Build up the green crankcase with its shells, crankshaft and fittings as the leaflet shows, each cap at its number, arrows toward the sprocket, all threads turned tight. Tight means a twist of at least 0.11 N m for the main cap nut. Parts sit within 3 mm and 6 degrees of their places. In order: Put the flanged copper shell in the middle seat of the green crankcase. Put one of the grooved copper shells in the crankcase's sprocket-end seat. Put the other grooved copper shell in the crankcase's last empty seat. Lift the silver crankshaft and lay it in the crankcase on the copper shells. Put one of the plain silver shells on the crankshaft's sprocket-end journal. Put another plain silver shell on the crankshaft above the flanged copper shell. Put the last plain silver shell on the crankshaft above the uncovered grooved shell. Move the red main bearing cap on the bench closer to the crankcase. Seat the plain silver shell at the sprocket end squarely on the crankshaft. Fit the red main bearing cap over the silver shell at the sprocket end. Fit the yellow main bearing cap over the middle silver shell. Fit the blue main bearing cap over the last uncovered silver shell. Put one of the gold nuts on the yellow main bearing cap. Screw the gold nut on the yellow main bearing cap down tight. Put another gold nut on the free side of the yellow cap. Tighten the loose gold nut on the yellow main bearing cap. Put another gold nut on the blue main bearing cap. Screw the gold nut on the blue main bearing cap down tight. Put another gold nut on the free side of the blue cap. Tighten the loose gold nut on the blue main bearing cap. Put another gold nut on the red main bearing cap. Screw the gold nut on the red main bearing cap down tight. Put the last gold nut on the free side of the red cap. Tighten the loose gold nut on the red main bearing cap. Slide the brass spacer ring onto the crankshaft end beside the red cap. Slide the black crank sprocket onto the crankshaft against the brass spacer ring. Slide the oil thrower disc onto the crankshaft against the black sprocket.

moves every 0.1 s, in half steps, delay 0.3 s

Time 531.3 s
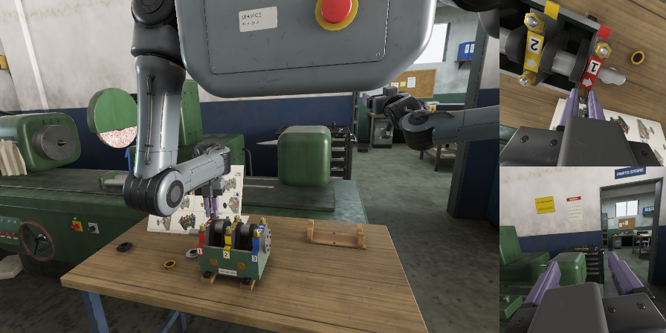C516 R606505476513481597598490485080e647510354 L461598455500600500401500512016e447541373

L498500500498604500500
L498500500498604500500
L498500500498604500500
L498500500500604500500
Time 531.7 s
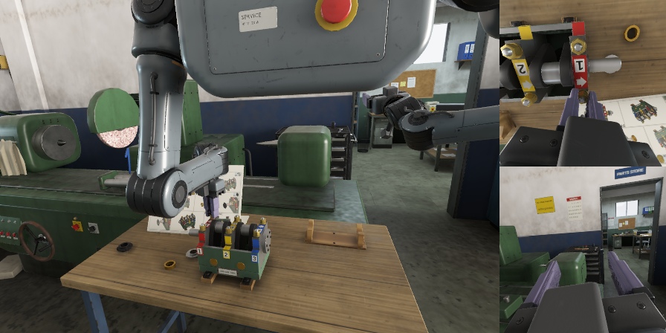C516 R606505476513481597598490485080e647510354 L461598455500600500426500568016e450541369

L500500498498604500500
L500500498498604500500
L500500498498604500500
L500500498498604500500
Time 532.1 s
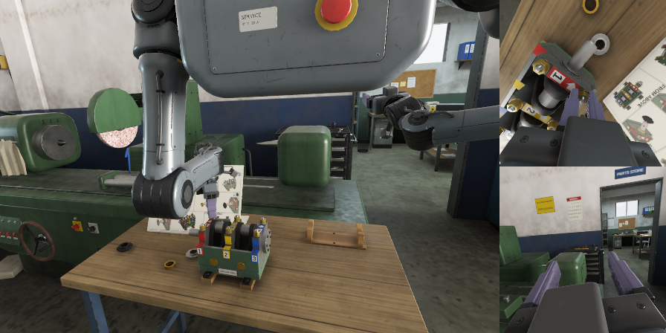C516 R606505476513481597598490485080e647510354 L461598456500600500487500599016e453541367

L500500498498604500500
L498500498498604500500
L499500496496602499500
L499500496496602499500
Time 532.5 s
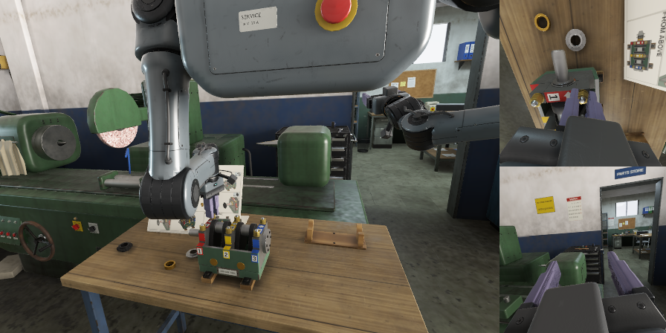C516 R606505476513481597598490485080e647510354 L461598456500600501562500578016e457541365

L499500496496604499500
L499500496498580502500
L499500496498538502500
hold
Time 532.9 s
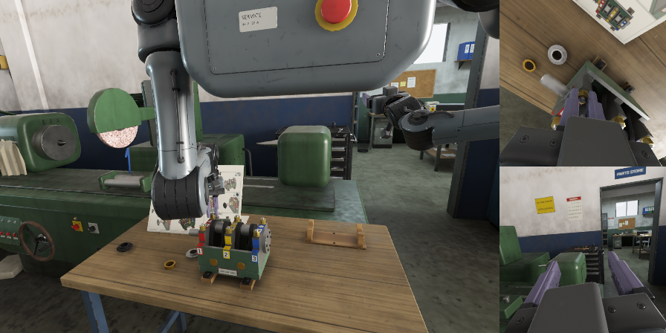C516 R606504476513481597598490485080e647510354 L461598456500600501599500511016e462541365

hold
L500500498500500500500
hold
hold
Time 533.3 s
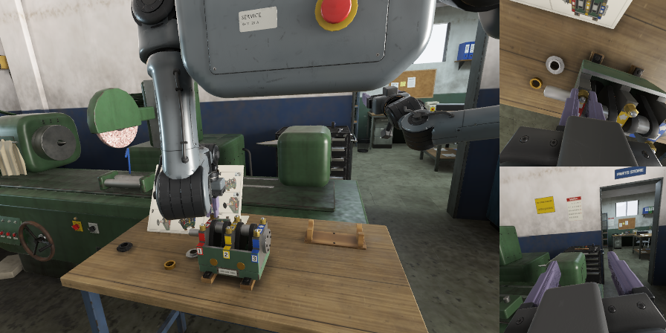C516 R606504476513481597598490485080e647510354 L461598456500600500599500483016e464541365

hold
L500500500500500500500
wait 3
L500500500500500500510
L500500498500498500509
L499500496498496500500
L499498496
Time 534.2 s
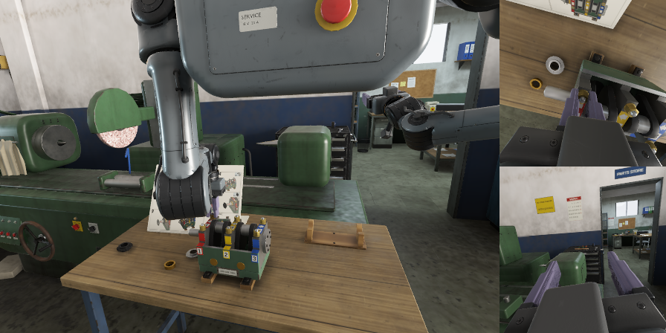C516 R606505476513481597598490485080e647510354 L461598456500600501598500482016e464541365

hold
hold
hold
L500500500500472500500
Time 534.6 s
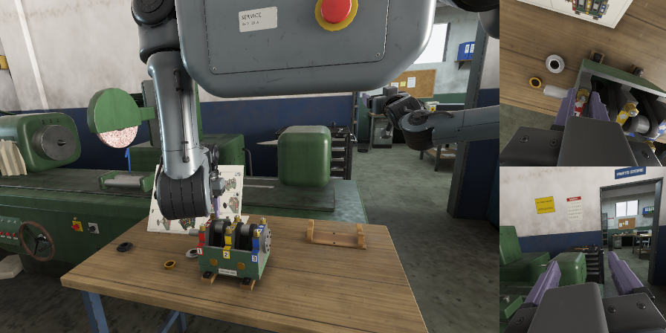C516 R606505476513481597598490485080e647510354 L461598455500600500599500484025e464541365

L500496500500426500500
L500496500500398502500
L500498500502392502500
L498500500502392500500
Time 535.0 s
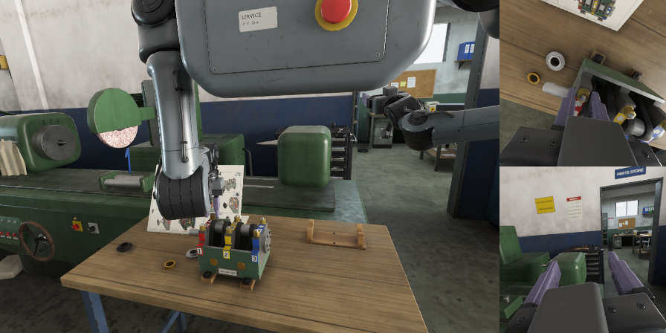C516 R606505476513481597598490485080e647510354 L461597455500600500599500511025e463541365

L500500500502392500500
L502500500500392500500
L498500500500392500500
L500502500502392500500
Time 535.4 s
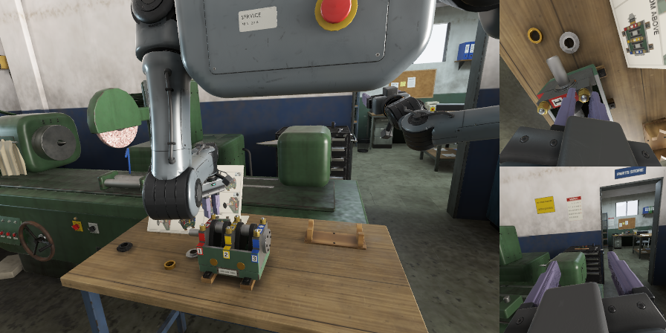C516 R606505476513481597598490485080e647510354 L461597455500600500559500581025e457541365

L500504500502392502500
L500504500500420500500
L500500500500466500500
hold
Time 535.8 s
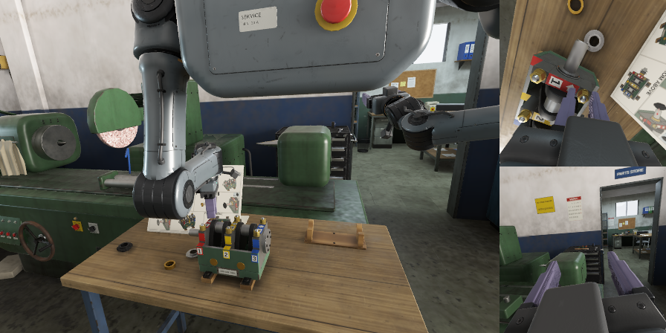C516 R606505476513481597598490485080e647510354 L461598455500600500490500599025e454541366

hold
L500500500500500500475
hold
hold
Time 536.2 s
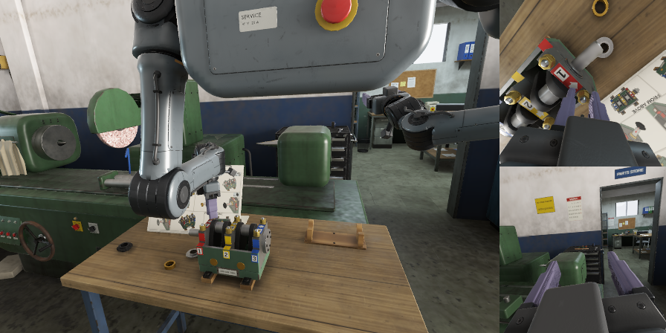C516 R606505476513481597598490485080e647510354 L461598455500600500464500593025e452541368

hold
L500500500
hold
hold
L500500498498530500500
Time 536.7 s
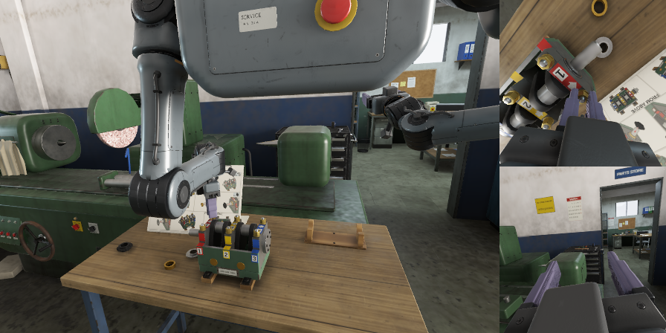C516 R606505476513481597598490485080e647510354 L460598455499600500464500593016e452541368

L500500498498578500500
L500500498498606498500
L500500498498612498500
L501500496498584500500
L501500496498538500500
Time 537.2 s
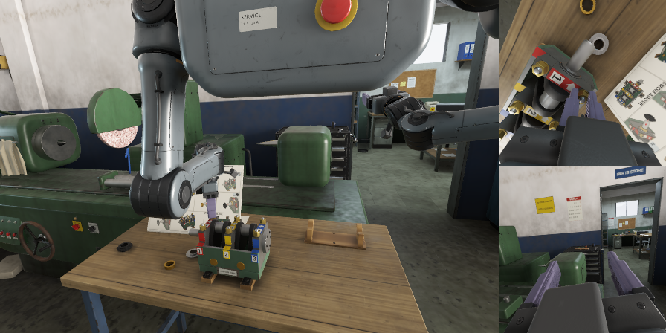C516 R606505476513481597598490485080e647510354 L460598456499600500491500600016e453541367

L501500496498512500500
hold
L501500496500502500509
hold
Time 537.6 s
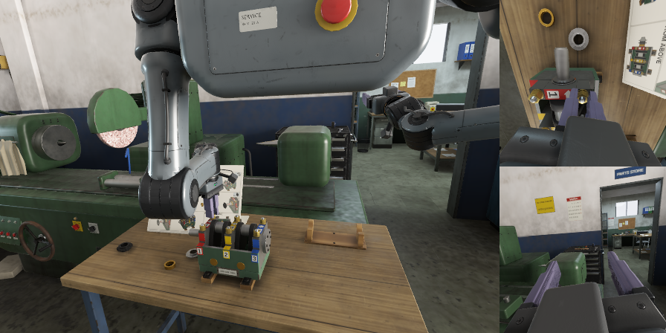C516 R606505476513481597598490485080e647510354 L461598456500600500547500589018e457541365

hold
L501500496498502500500
hold
L498500502e508500499
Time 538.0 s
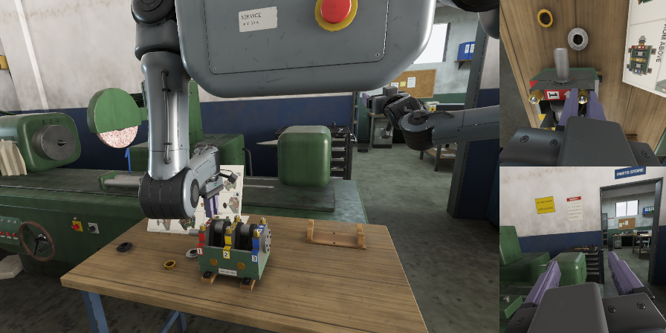C516 R606505476513481597598490485080e647510354 L461598456500600500548500588024e457541365

Le514500498
Le518500498
Le518500500
Le520500501
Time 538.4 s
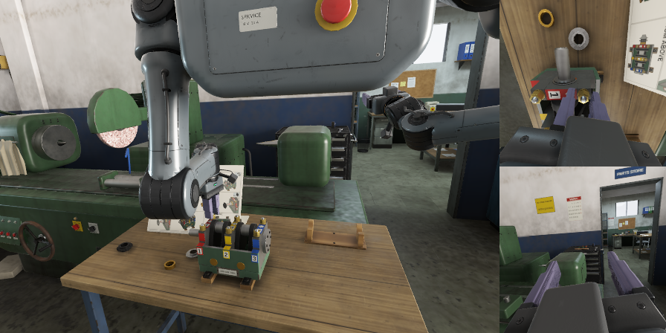C516 R606505476513481597598490485080e647510354 L460598455500600500548500588027e457541365

Le520500503
L500486500
L500468500
L492464499504506501500
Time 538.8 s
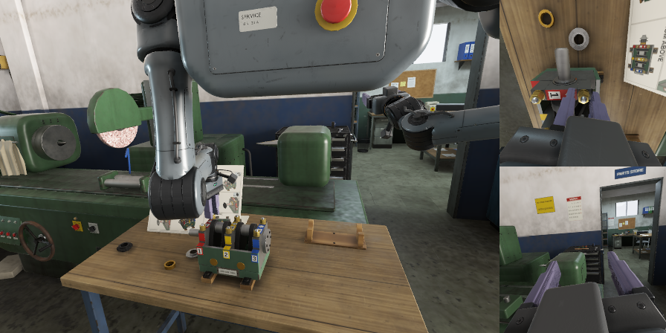C516 R606505476513481597598490485080e647510354 L460598455500600500548500588027e462541365

L480474495512514504500
L459494489521526507500
L439512486533540510500
L427526484538548515500e482466421
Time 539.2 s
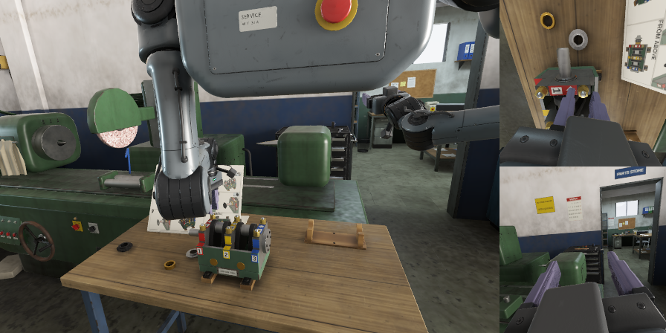C516 R606505476513481597598490485080e647510354 L459592455500600503551498586027e464540362

L424534482540550519500
L422536482541548524500
L422538482541546528500e425444428
L424542482540546531500e456454448
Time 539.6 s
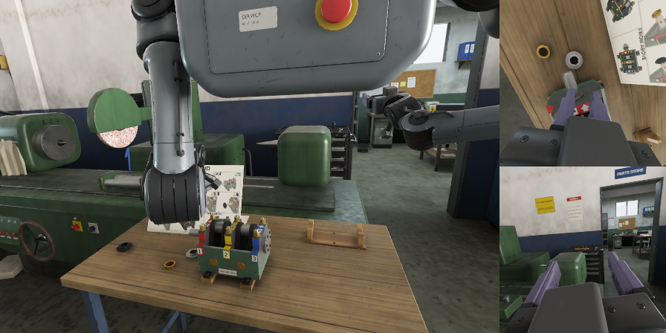C516 R606505476513481597598490485080e647509354 L448594453495597524572486568027e462535351

L428546483538542533500
L438542482530532530500
L457534486521520523500
L479524493513510512500
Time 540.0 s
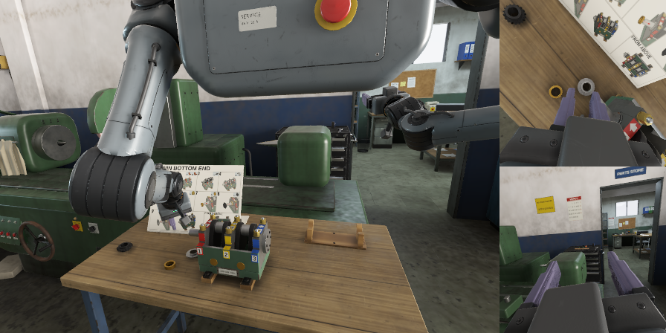C516 R606505476513481597598490485080e647509354 L429604448491581558595490530027e444523334

hold
hold
L500500500500500500500
hold
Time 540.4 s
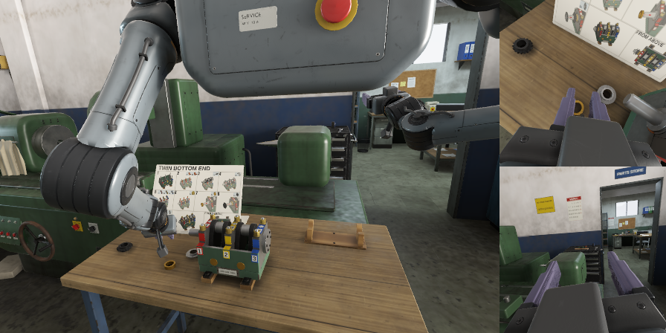C516 R606505476513481597598490485080e647509354 L421611446489571569599500516027e442521334

hold
R500506500e500508500 L500506500e498508500
R500520500e500522500 L500522500e498522500
R500536500e500536500 L500536500e500536500
R500546500e498542500 L500546500e502544502
